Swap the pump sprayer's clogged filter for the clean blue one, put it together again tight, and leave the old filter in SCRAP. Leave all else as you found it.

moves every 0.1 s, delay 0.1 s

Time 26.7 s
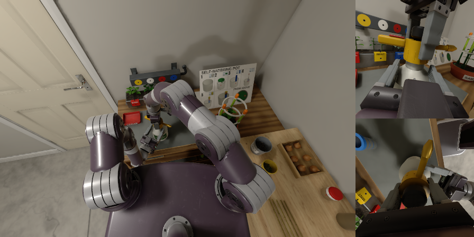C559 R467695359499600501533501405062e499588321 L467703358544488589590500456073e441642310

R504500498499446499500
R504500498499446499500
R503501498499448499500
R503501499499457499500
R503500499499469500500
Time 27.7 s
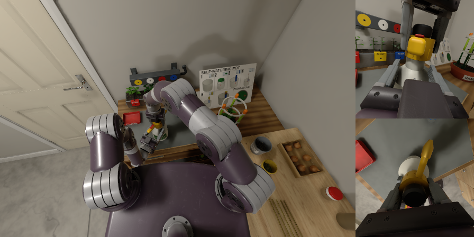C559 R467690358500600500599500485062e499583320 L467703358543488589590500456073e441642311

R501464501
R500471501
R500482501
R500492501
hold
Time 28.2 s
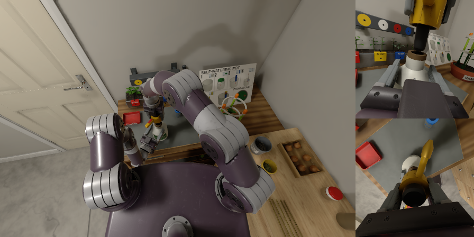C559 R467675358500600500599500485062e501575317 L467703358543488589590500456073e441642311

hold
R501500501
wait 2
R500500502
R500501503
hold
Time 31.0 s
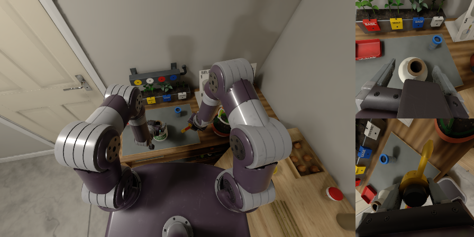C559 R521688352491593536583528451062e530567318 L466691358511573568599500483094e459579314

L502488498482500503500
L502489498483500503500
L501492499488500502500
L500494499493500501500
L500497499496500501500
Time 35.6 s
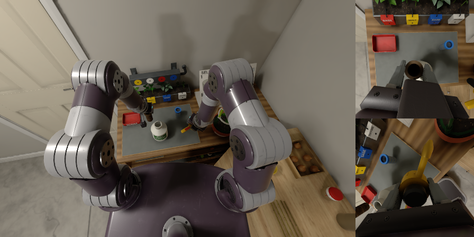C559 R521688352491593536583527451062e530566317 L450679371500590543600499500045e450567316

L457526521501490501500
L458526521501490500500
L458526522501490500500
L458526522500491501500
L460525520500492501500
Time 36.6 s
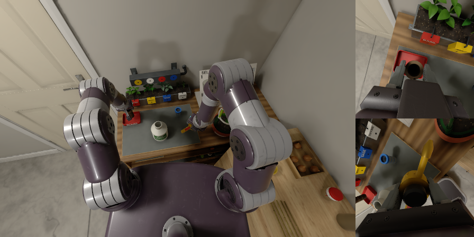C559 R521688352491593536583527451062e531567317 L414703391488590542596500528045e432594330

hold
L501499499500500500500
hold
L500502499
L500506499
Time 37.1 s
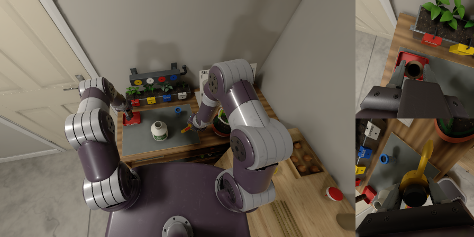C559 R521688352491593536583527451062e530567317 L413704391488590542596500528045e431594331

L501513499e498511506
L501517499e498515506
L501517498e499516505
L501514498
L500507498
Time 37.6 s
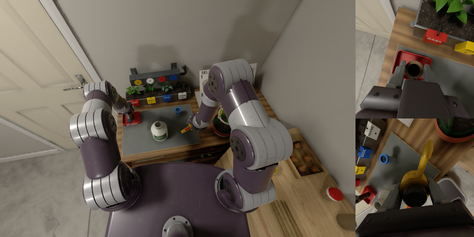C559 R521688352491593536583527451062e530567317 L413713391488590542596500528045e431601333

L500503499501500500521
hold
L501500499
hold
hold
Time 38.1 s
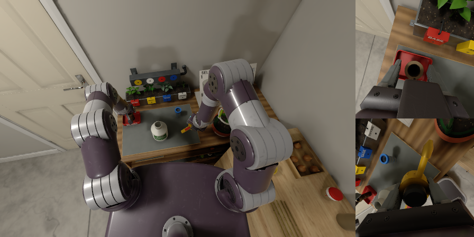C559 R521688352491593536583527451062e530567317 L413714391488590542596500528066e431602333

hold
hold
hold
L501498498
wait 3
L503493499500501500528
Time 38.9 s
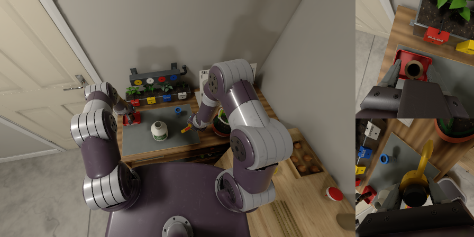C559 R521688352491593536583527451062e530567317 L414713391488590542596500528066e431602333

L506485499
L513477500500503500500
L522473500500505500500
L533477501500507500500
L543486501500509500500
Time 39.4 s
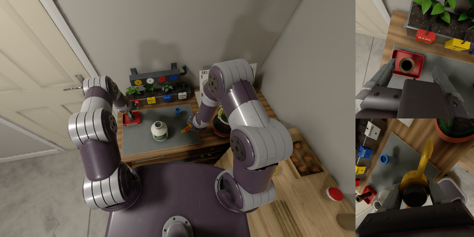C559 R521688352491593536583527451062e530567317 L425702392492590543598500519094e436592332

L549493501500510500500
L553496501500511500500
L554498500499512500500
L554498500500512500500
L555499499500511500500
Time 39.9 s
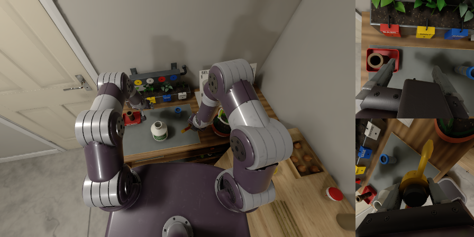C559 R521688352491593536583527451062e530567317 L449701392499590544600500501094e450589332

L555499498500511499500
L555499498500512499500
L555499498500512500500
L554501497500511500500
L553503498500511500500
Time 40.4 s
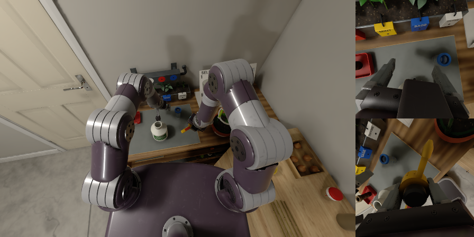C559 R521688352491593536583527451062e530567317 L477701392509590543598500480094e465590332

L550507500500510500500
L545510502501509499500
Re500500501 L533510502501506499500e515520495
L521507501500503499500
L510502500500502500500
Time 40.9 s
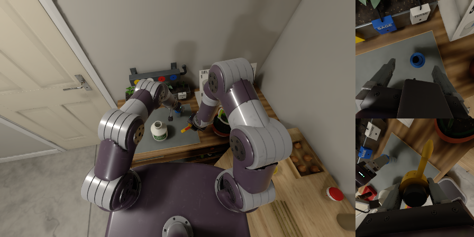C559 R521687352491593536583527451062e530566317 L497705393514590541594500467094e475597330

hold
L501499499
hold
hold
L500502500500500500470
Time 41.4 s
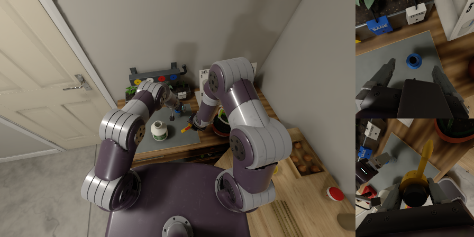C559 R521687352491593536583527451062e530566317 L498705394515590541594500466094e475598330

L501505502
L502509505
L502512508
L502512508
L502510506
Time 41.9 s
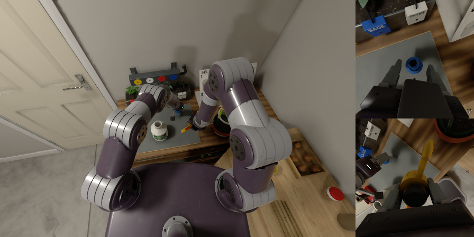C559 R521687352491593536583527451062e530566317 L499710397515590541594500466064e476605332

L501507503
L501503501
hold
hold
hold
L500499499500499500477
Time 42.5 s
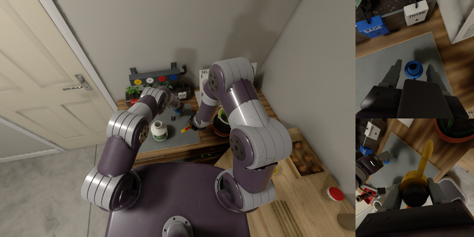C559 R521687352491593536583527451062e530566317 L499713398515590541594500466064e476608333

hold
hold
hold
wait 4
L499500499
hold
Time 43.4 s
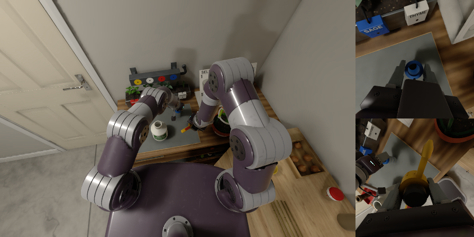C559 R521687352491593536583527451062e530566317 L499713399514590541594500467046e476608333

hold
L499496499
L498489498
L497477496
L494466493
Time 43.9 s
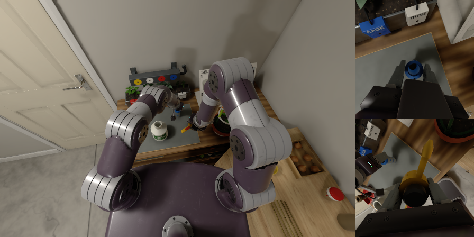C559 R521687352491593536583527451062e530566317 L498706397514590541594500467046e475603332

L488459485500499500500
L482457478500498500500
L478457473500497500500
L477458471499497500500
L476459470499497500500
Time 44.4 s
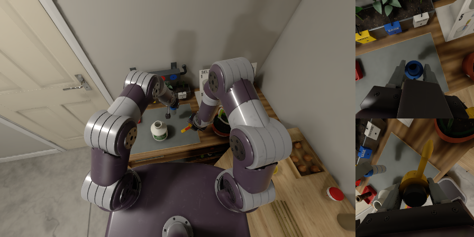C559 R521687352491593536583527451062e530566317 L488684385513590542596500471046e470578324

Re500500499 L475461470499496500500e485456478
Re500500498 L473466469499496500500e486459480
L472473466499496500500
L470485464500495500500
L470496464500494500500
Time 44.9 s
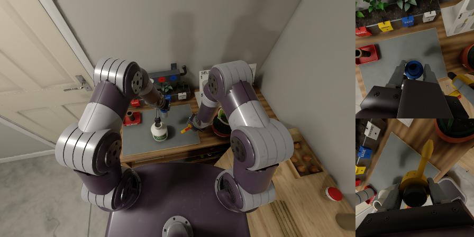C559 R521689352491593536583527451062e530568317 L475672369510590543597500478046e462561311

L476501472499495500500
L483501481499497501500
L492501490
L498500496500499500500
L500499499
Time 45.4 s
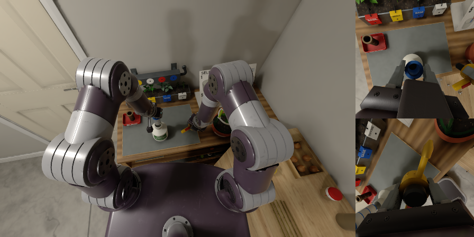C559 R521689352491593536583527451062e530567317 L468673360508590543598500483046e459558308

hold
hold
L500501498
L500503498
L500506498
L500508497
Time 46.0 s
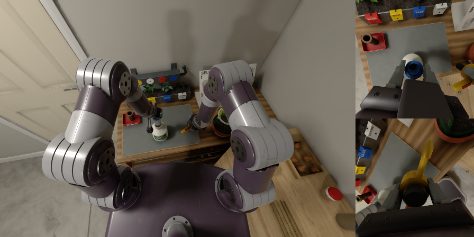C559 R521689352491593536583527451062e530567317 L468674360508590543599500483046e459560309

L500512497
L500516498
L500521499
L500525498
L500526498
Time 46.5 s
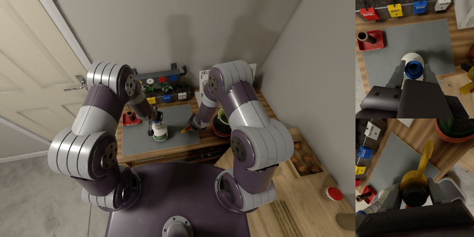C559 R521689352491593536583527451062e530567317 L468685360508590543599500483046e460568315

L500524498
L500518499
L500513499
L500508498
L500503498500500500522
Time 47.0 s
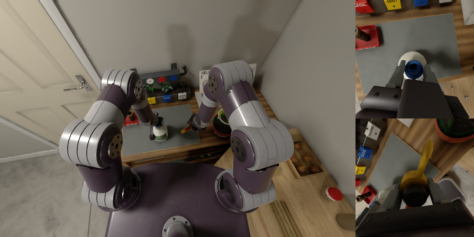C559 R521689352491593536583527451062e530567317 L468694360508590543599500483046e461576319

L500500499
hold
L500499499
hold
hold
L500500499502500500526
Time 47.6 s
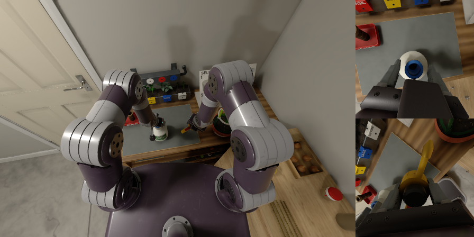C559 R521689352491593536583527451062e530567317 L468695360508590543599500483068e461576319

L499501499505500499500
L499503500510500498500
L499505500515500498500
L499505499518500497500
R499498499 L498505499518500497500
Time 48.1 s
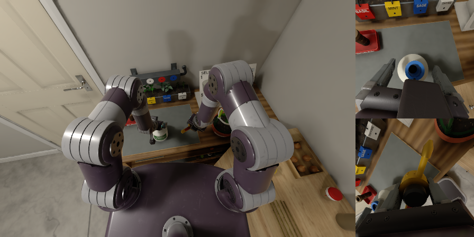C559 R521689352491593536583527451062e530567317 L468697360511579560598500483094e461583320

R494497499499499500500 L498505499518500497500
R487495500497497500500 L498505498519501497500
R476492502495496500500 L499504498519502496500
R467489503493495499500 L499503498517503496500
R471490502494495499500 L499502498513504497500
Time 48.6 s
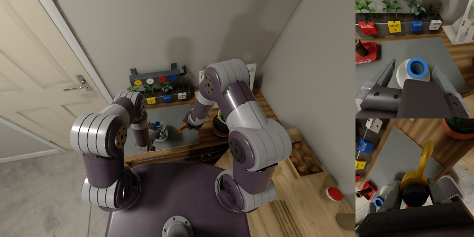C559 R511686353490595529586523454062e525565315 L467700360517555582598499480094e458601320

R479492501496497499500 L500501498509503498500
R483493501497498500500 L501501498506502499500
R484493501497498499500 L501501498506502499500
R485495500497498499500 L500501498506502499500
R483495500497498499500 L500500498506502499500
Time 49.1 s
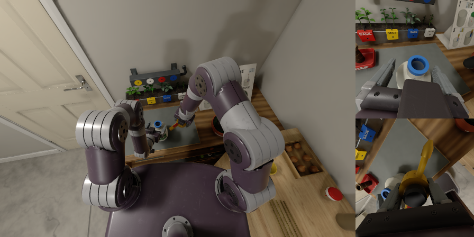C559 R501682354490597522588519457062e520564314 L467701360522543588597500476094e454609319

R474492501495497498500 L500501498509504497500
R463487503493496497500 L500503498513505496500
R456486504492496497500 L500503497516506495500
R454487504492497496500 L500503496517507494500
R456492504492498496500 L500503495517507494500
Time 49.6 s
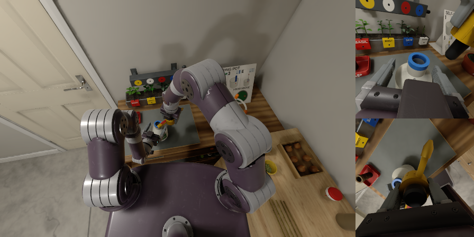C559 R482677356495600509591508460062e510567314 L467703359533519592594500466094e447625317

R459496504493498496500 L500503495516506494500
R469499503495498497500 L501503495514506494500
R481500501497499499500 L501504496512505495474
R492500500499500500500 L501503496508503497500
L502502497504502498500
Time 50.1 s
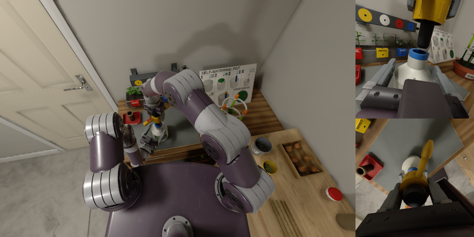C559 R468677358500600500593500462062e502575316 L467704358543492590590500457075e441642312

hold
L499507499498500501500
R499499501
hold
hold
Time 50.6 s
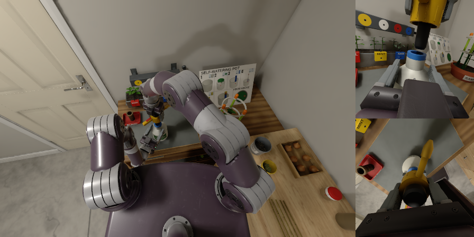C559 R467676358500600500593500462062e501576317 L467704358543488589590500457073e440643312

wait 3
R500499501
Re497496505
R500500501
hold
hold
R499500501
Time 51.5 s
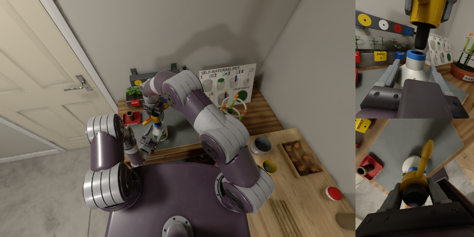C559 R467677358500600500592500462062e501576317 L467704358543488589590500457073e440643312

R499503501
R499507500
R499510500
R499515500
R499520501
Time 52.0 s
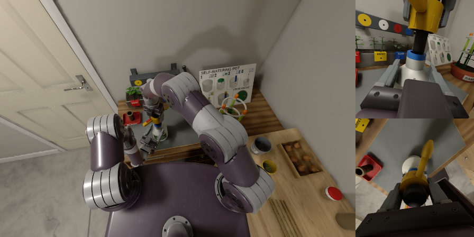C559 R467683359500600500593500462062e500580318 L467704358543488589590500456073e440643312

R500525500
R500528500
R500525500
R500519500
R500511500
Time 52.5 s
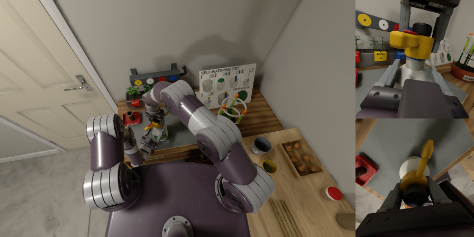C559 R466695359500600500592500462062e498589321 L467704358543488589590500456073e440643312

R501505500
hold
hold
R500502501499512500500
R500502501499525500500
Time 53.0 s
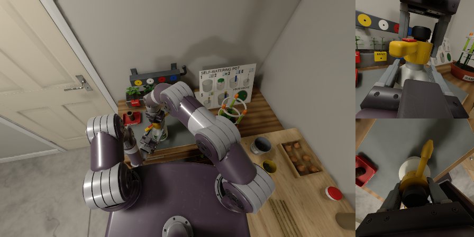C559 R466696359500600500587501451062e498590321 L467704358543488589590500456072e440643312

R500502500500539499500
R501502500500550499500
R501502500499555500500
R501502500500555499500
R501502499500555499500
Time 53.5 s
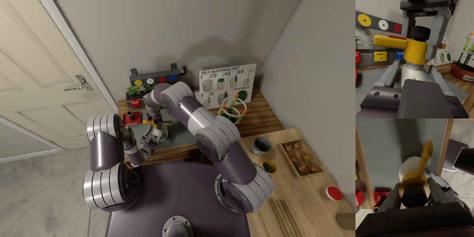C559 R466696359500600501512501401062e498590321 L467704358543488589590500456072e440643312

R502502499500556500500
R502502499500556500500
R502502498499556499500
R502502498500556499500
R501502498500556499500
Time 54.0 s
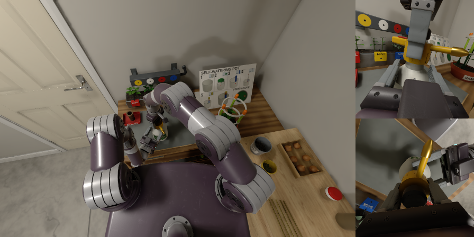C559 R466696359500600501420500440062e498590321 L467704358543488589590500456072e440643312

R501503497500555500500
R501503497500555500500
R501503497499556499500
R500503497499556499500
R500503497500556500500
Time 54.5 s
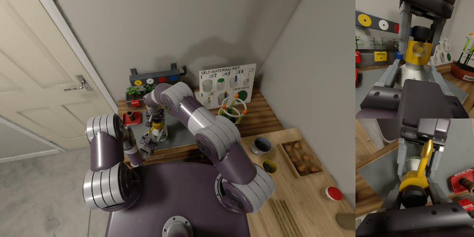C559 R467696359500600501408499538062e498591321 L466704358543488589590500457072e439643312

R500503497499556500500 L500507500
R499503497499555500500
R499503497499555499500
R498503497499556499500
R498503498500556500500
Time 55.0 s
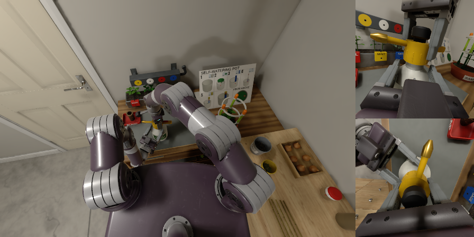C559 R467696359500600501486499599062e498591321 L466704358543488590590500457072e439643312

R498503498499556500500
R498503499499554500500
R498503499499544500500
R498503499499531500523
R498503499499517500500
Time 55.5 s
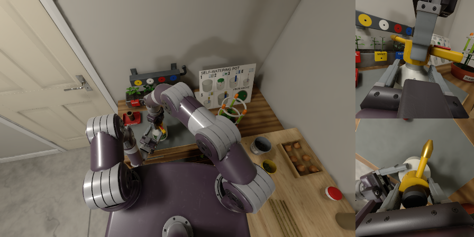C559 R467697359500600500560500580085e498591321 L466704358543488590590500457072e440643312

hold
R500500500500501500500
R501498500
R501488500
R500478501500499500500
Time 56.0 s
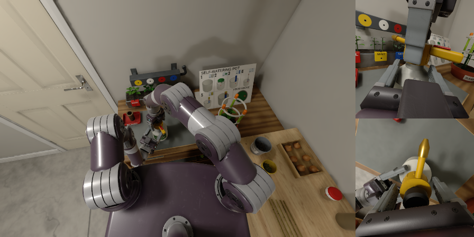C559 R467695358500600500562500578085e498590321 L467704358543488589590500457072e440643312

R500474501500492500500
R500477500499483499500
R500487500499468499500
R500496501499454500500
R500499501500448501500
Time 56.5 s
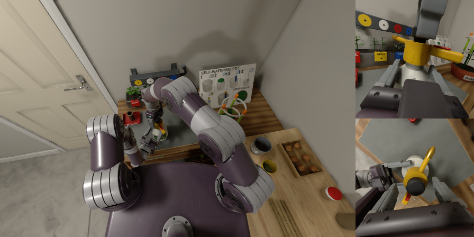C559 R467686359500600500521500598085e499583319 L467704358543488589590500457072e440643312

R500500501500447501500
R500500500499447500500
R500500500499448500500
R500500500500447500500
R500500500500447500500
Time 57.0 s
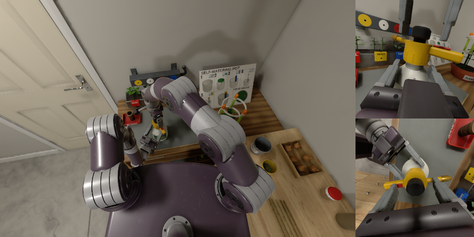C559 R467686359500600500423500564085e499583319 L467704358543488589590500457072e440643312

R500500500499447500500
R500500501499448500500
R501500501499448501500
R501500500499447501500
R500500500500447500500
